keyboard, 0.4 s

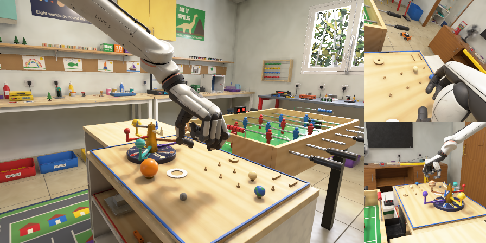R 56 215 607, -2 100 1, 95 3 -31, 21, tips 24 37 155, 24 97 156, 9 62 106, -14 57 94, -30 55 84. Base. Camera 1101, 1 21 98, 100 -2 0

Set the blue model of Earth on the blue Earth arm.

> d93 f30 s53
